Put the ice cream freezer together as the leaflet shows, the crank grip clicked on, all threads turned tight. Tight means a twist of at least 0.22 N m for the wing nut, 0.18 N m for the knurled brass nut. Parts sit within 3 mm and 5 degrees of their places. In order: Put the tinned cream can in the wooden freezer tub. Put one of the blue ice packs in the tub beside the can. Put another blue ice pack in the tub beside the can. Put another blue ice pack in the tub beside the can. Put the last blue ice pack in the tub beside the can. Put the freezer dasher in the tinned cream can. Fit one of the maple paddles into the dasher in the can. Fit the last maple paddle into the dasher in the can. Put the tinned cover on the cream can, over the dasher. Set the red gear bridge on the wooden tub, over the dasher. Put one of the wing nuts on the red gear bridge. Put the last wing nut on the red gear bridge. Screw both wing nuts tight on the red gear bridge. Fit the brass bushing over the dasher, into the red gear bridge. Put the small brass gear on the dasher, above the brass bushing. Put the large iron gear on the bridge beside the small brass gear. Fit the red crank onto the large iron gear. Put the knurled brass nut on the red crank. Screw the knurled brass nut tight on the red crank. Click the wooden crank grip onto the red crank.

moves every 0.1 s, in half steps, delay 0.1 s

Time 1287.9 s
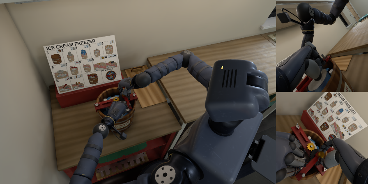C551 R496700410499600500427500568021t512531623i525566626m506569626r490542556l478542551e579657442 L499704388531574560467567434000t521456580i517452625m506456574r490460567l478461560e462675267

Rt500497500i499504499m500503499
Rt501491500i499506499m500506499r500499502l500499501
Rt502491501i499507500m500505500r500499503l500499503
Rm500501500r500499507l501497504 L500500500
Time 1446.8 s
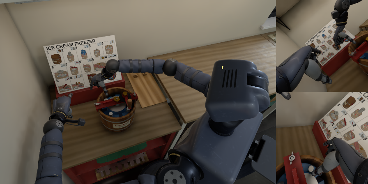C551 R455710419504597477410514542069t515490623i515604624m506544574r490540566l479539560e555661427 L429688379495587550509550414069t515510623i515396624m506456574r491460566l479461560e456643260

R482502479494490500500
R496500493498496501500
hold
hold
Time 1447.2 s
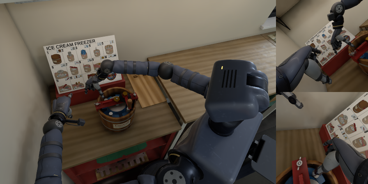C551 R450710414507596472407517533069t515490623i515604624m506544574r490540566l479539560e550662422 L429688379495587550509550414069t515510623i515396624m506456574r491460566l479461560e456643260

hold
hold
hold
R501500502
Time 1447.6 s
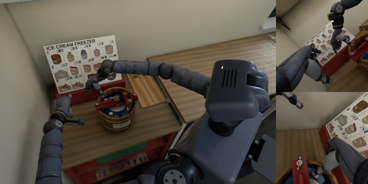C551 R450710414507596472407516533069t515490623i515604624m506544574r490540566l479539560e550662422 L429688379495587550509550414069t515510623i515396624m506456574r491460566l479461560e456643260

hold
hold
hold
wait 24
R500516500
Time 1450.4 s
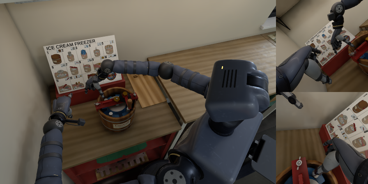C551 R450710415507596472407516533069t515490623i515604624m506544574r490540566l479539560e550662422 L429688379495587550509550414069t515510623i515396624m506456574r491460566l479461560e456643260

R500532500
R501540496
R500538494
R500538494e500512494
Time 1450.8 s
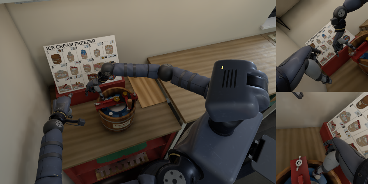C551 R450716414507596472407517533069t515490623i515604624m506544574r490540566l479539560e550664421 L429688379495587550509550414069t515510623i515396624m506456574r491460566l479461560e456643260

R500538494e497510492
R503532495
R505526496
R508520497
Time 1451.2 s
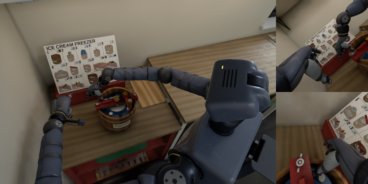C551 R451724413507596472407517533069t515490623i515604624m506544574r490540566l479539560e550668419 L429688379495587550509550414069t515510623i515396624m506456574r491460566l479461560e456643260

R506516498
R504510499
R502508499
R502506499
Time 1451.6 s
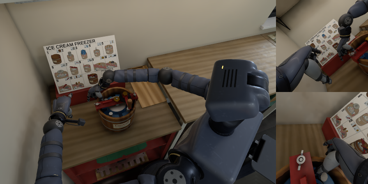C551 R451727412507596472407516533069t515490623i515604624m506544574r490540566l479539560e551669419 L429688379495587550509550414069t515510623i515396624m506456574r491460566l479461560e456643260

R502506499
hold
hold
hold
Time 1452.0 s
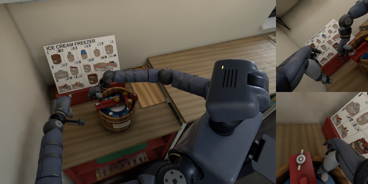C551 R452728412507596472407517533070t515489623i515604624m506544574r490540566l479539560e551670419 L429688379495587550509550414069t515510623i515396624m506456574r491460566l479461560e456643260

R501504502
hold
R501502504t500501500
R501502504
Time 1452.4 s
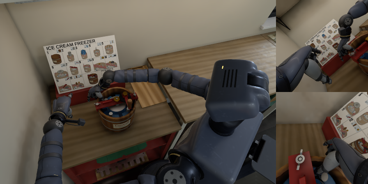C551 R452728413507596472407517533070t515489623i515604624m506544574r490540566l479539560e551670419 L429688379495587550509550414069t515510623i515396624m506456574r491460566l479461560e456643260

Rt500502500
R501502504
R499502504
Rt499504501
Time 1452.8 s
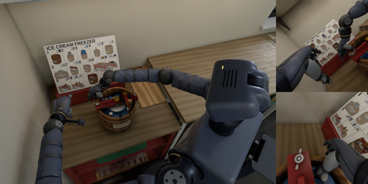C551 R452728413507596472407517533070t517489623i515604624m506544574r490540566l479539560e551670419 L429688379495587550509550414069t515510623i515396624m506456574r491460566l479461560e456643260

Rt498505501
hold
R501502502t498505501
hold
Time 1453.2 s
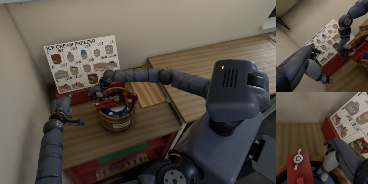C551 R452728414507596472407517533068t516491623i515604624m506544574r490540566l479539560e551669419 L429688379495587550509550414069t515510623i515396624m506456574r491460566l479461560e456643260

Rt497504500
hold
hold
hold
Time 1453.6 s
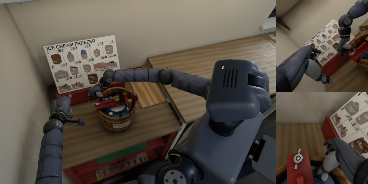C551 R452728414507596471407517533067t516492623i515604624m506544574r490540566l479539560e551669419 L429688379495587550509550414069t515510623i515396624m506456574r491460566l479461560e456643260

hold
hold
hold
hold
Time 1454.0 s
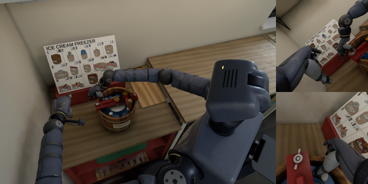C551 R452727414508596471407517533067t515492623i515604624m506544574r490540566l479539560e551669419 L429688379495587550509550414069t515510623i515396624m506456574r491460566l479461560e456643260

hold
hold
hold
Rt499502501
hold
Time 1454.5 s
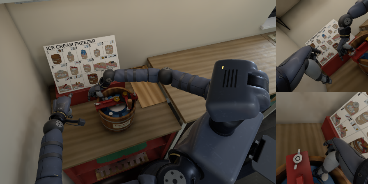C551 R452727414508596471407517533067t514492623i515604624m506544574r490540566l479539560e551669419 L429688379495587550509550414069t515510623i515396624m506456574r491460566l479461560e456643260

hold
hold
Rt500502500
hold
Rt501502500
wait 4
Rt501502501
hold
hold
hold
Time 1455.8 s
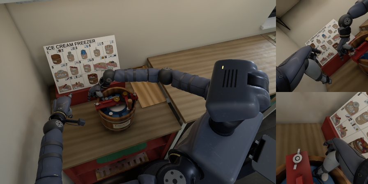C551 R452728414507596472407517533067t515492623i515604624m506544574r490540566l479539560e551669419 L429688379495587550509550414069t515510623i515396624m506456574r491460566l479461560e456643260

Rt501502500
hold
hold
hold
hold
Rt502502500
hold
Rt502502501
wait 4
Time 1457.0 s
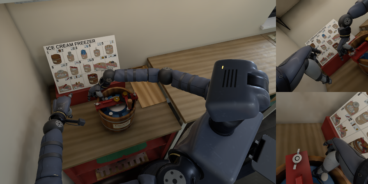C551 R452728414508596471407517533067t516492623i515604624m506544574r490540566l479539560e551669419 L429688379495587550509550414069t515510623i515396624m506456574r491460566l479461560e456643260

Rt501502500
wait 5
R499504496
R501504496
R501504496t500502500
R501504496
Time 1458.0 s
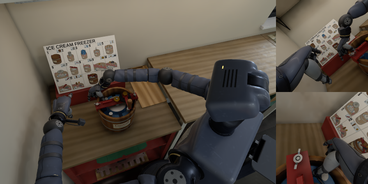C551 R452727414507596472407517533067t516492623i515604624m506544574r490540566l479539560e551669419 L429688379495587550509550414069t515510623i515396624m506456574r491460566l479461560e456643260

R501504496
R501506496
Rt502501501
hold
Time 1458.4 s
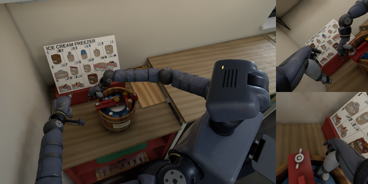C551 R452727413507596472407517533066t515493623i515604624m506544574r490540566l479539560e551669420 L429688379495587550509550414069t515510623i515396624m506456574r491460566l479461560e456643260

hold
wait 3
Rt501502500
hold
hold
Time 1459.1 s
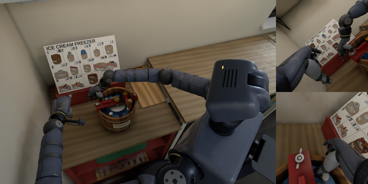C551 R452727413508596472407517533067t515492623i515604624m506544574r490540566l479539560e551669420 L429688379495587550509550414069t515510623i515396624m506456574r491460566l479461560e456643260

hold
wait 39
R501504497
hold
R499502498
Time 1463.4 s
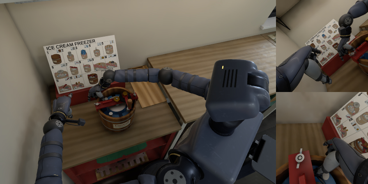C551 R452727413508596472407517533066t516493623i515604624m506544574r490540566l479539560e551669420 L429688379495587550509550414069t515510623i515396624m506456574r491460566l479461560e456643260

hold
R499500498
hold
R499498498
R499496498
R500494500
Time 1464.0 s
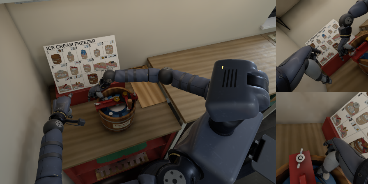C551 R452727413507596472407517533065t516494623i515604624m506544574r490540566l479539560e552670420 L429688379495587550509550414069t515510623i515396624m506456574r491460566l479461560e456643260

R500494500t499497500
R498492501t499496500
R496490501
R492484503
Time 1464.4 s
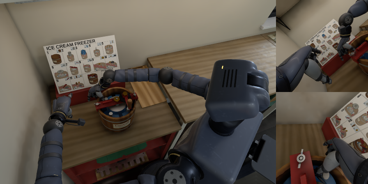C551 R452726413507596472407517533068t516491623i515604624m506544574r490540566l479539560e552669420 L429688379495587550509550414069t515510623i515396624m506456574r491460566l479461560e456643260

R489478504
R492472503
R499472503
R502470506
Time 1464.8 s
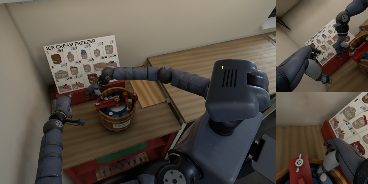C551 R450722413507596472407516533069t515490623i515604624m506544574r490540566l479539560e550667420 L429688379495587550509550414069t515510623i515396624m506456574r491460566l479461560e456643260

R500470506
R499470504
R499470504
R499468503
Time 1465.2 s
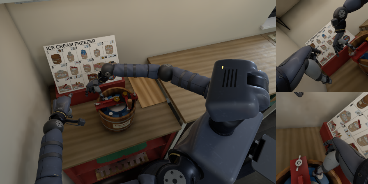C551 R450715414507596472407516533069t515490623i515604624m506544574r490540566l479539560e550664421 L429688379495587550509550414069t515510623i515396624m506456574r491460566l479461560e456643260

R501470502
R500482500
hold
hold
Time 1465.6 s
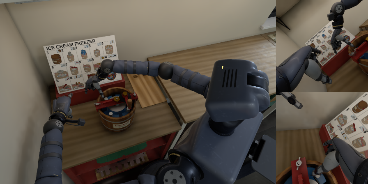C551 R450710415507596472407516533069t515490623i515604624m506544574r490540566l479539560e550662422 L429688379495587550509550414069t515510623i515396624m506456574r491460566l479461560e456643260

hold
R502500499
hold
hold
R500500500
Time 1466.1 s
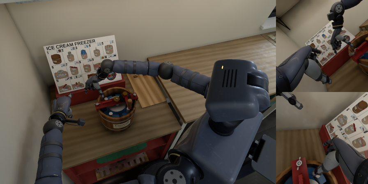C551 R450710415507596472407516533069t515490623i515604624m506544574r490540566l479539560e550662422 L429688379495587550509550414069t515510623i515396624m506456574r491460566l479461560e456643260

hold
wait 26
R512498517504504501500e514494516
R523498537511508501500e527492529
R531496549515510501500e532494533
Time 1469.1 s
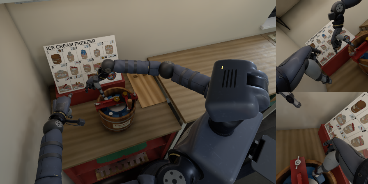C551 R452710417506596474408515535069t515490623i515604624m506544574r490540566l479539560e551661423 L429688379495587550509550414069t515510623i515396624m506456574r491460566l479461560e456643260

R534496550516508503500e532496533
R530498545513508502500
R525498538511508501500
R513498521506504500500
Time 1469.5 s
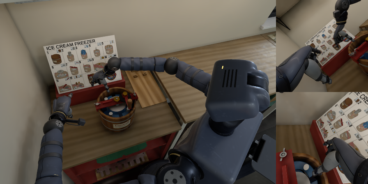C551 R458709427503599484410510543069t515490623i515604624m506544574r490540566l479539560e558660430 L429688379495587550509550414069t515510623i515396624m506456574r491460566l479461560e456643260

R504500507
R500500500502500499500
hold
hold
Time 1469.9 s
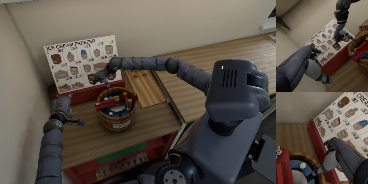C551 R459709429503599486411509544069t515490623i515604624m506544574r490540566l479539560e560660431 L429688379495587550509550414069t515510623i515396624m506456574r491460566l479461560e456643260

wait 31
R500502500499500503500
R494512500501504515500
R489522499502506525500
R491530499503504520500
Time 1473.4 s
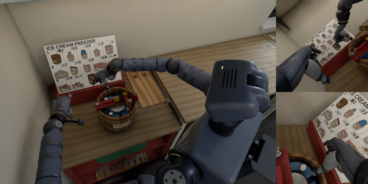C551 R457711429494599487411500546069t515490623i515604624m506544574r490540566l479539560e563663432 L429688379495587550509550414069t515510623i515396624m506456574r491460566l479461560e456643260

R496534499
R499538498
R499538498
R500534500
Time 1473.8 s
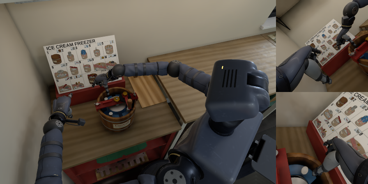C551 R457719429490599488412497547069t515490623i515604624m506544574r490540566l479539560e564668431 L429688379495587550509550414069t515510623i515396624m506456574r491460566l479461560e456643260

R500528500
R500520500
R500516500
R500510500
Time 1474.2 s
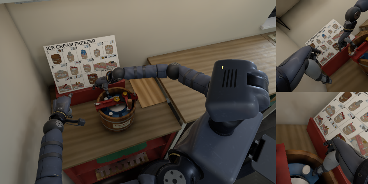C551 R457724429490599488412497547069t515490623i515604624m506544574r490540566l479539560e563670430 L429688379495587550509550414069t515510623i515396624m506456574r491460566l479461560e456643260

R502508499
R502506499
R502508499
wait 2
R502508499
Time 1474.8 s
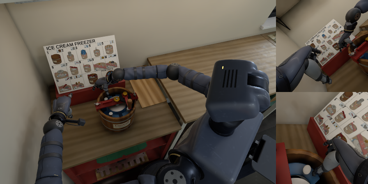C551 R457725429490599487412497547070t515489623i515604624m506544574r490540566l479539560e563671430 L429688379495587550509550414069t515510623i515396624m506456574r491460566l479461560e456643260

hold
R501508497
hold
R501508497t500501500
R501508496
hold
Rt502501500
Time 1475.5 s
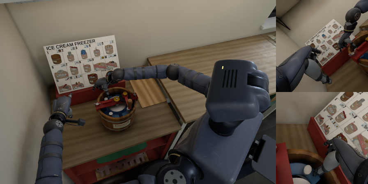C551 R456725428491599487412498547069t513490623i515604624m506544574r490540566l479539560e563671430 L429688379495587550509550414069t515510623i515396624m506456574r491460566l479461560e456643260

hold
Rt503503500
R500508500t503504501
Rt504504501
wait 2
Rt503504501
hold
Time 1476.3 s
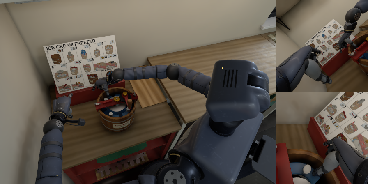C551 R457725428491599487412498547069t515490623i515604624m506544574r490540566l479539560e563671429 L429688379495587550509550414069t515510623i515396624m506456574r491460566l479461560e456643260

hold
hold
hold
Rt501503501
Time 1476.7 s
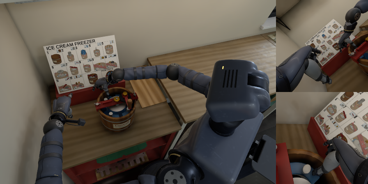C551 R457725428491599487412498547068t516491623i515604624m506544574r490540566l479539560e563671429 L429688379495587550509550414069t515510623i515396624m506456574r491460566l479461560e456643260

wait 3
R500508500501500502500
Rt500503500e503498503
hold
Rt499504500
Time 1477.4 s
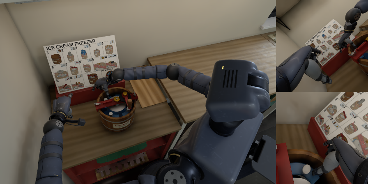C551 R456725428491599487411498546069t516490623i515604624m506544574r490540566l479539560e563670430 L429688379495587550509550414069t515510623i515396624m506456574r491460566l479461560e456643260

Rt499503501
hold
hold
hold
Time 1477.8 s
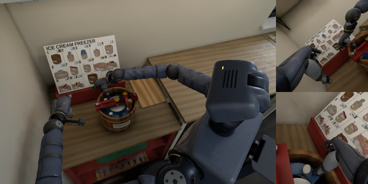C551 R456725428491599487411498546068t516491623i515604624m506544574r490540566l479539560e563670430 L429688379495587550509550414069t515510623i515396624m506456574r491460566l479461560e456643260

R503508501501500502500t499503500
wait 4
Rt498502500
hold
hold
hold
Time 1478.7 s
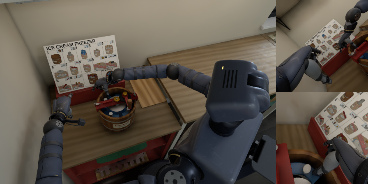C551 R456725428490599487412497547067t516492623i515604624m506544574r490540566l479539560e563670430 L429688379495587550509550414069t515510623i515396624m506456574r491460566l479461560e456643260

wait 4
R503508503
R504508505
R504506507
hold
R503504503
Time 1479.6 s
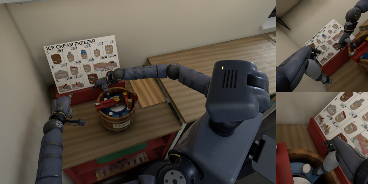C551 R457725428490599487412497547067t516492623i515604624m506544574r490540566l479539560e563670430 L429688379495587550509550414069t515510623i515396624m506456574r491460566l479461560e456643260

R503502501t497502500
R501500502
R501498502t497501500
R501494502
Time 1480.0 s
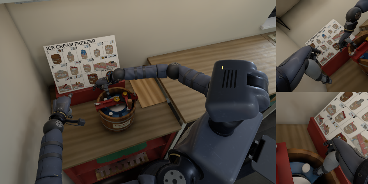C551 R457724429490599487412497547065t515494623i515604624m506544574r490540566l479539560e564670430 L429688379495587550509550414069t515510623i515396624m506456574r491460566l479461560e456643260

R501490502t499499501
R500484500t501497501
R500476500t502496500
R498468501
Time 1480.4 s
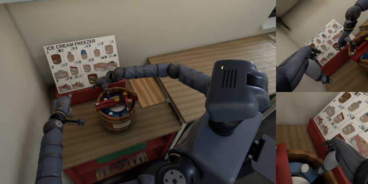C551 R457721429490599487412497547068t514491624i515604624m506544574r490540566l479539560e564669431 L429688379495587550509550414069t515510623i515396624m506456574r491460566l479461560e456643260

R499464503t501499500
R499464503
R500464500
R500464500
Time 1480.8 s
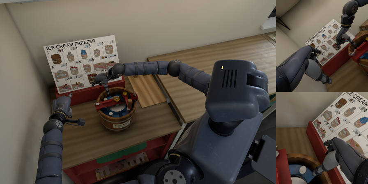C551 R457714429490599487412497546070t515489623i515604624m506544574r490540566l479539560e564666432 L429688379495587550509550414069t515510623i515396624m506456574r491460566l479461560e456643260

R500464500
R500470500
R500482500
hold
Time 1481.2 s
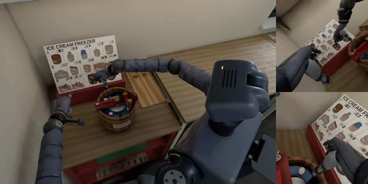C551 R457707429490599487412497546069t515490624i515604624m506544574r490540566l479539560e564663433 L429688379495587550509550414069t515510623i515396624m506456574r491460566l479461560e456643260

hold
hold
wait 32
R490500484495498497500
R480502467491496497500e473494484
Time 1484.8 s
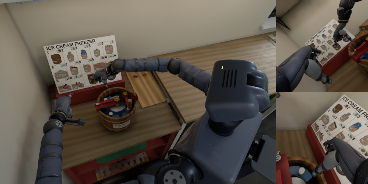C551 R457707429490599487412497546069t515490624i515604624m506544574r490540566l479539560e564663433 L429688379495587550509550414069t515510623i515396624m506456574r491460566l479461560e456643260

R474504454488496496500
R473504450487496494500
R474504454489496493500
R480502465492496496500
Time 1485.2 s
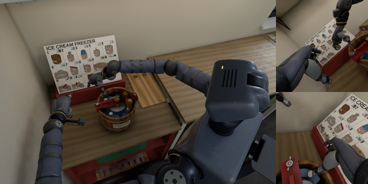C551 R452708420494598479410504544069t515490624i515604624m506544574r490540566l479539560e557662428 L429688379495587550509550414069t515510623i515396624m506456574r491460566l479461560e456643260

R489500480496498499500
R497500492
R500500500498500501500
hold
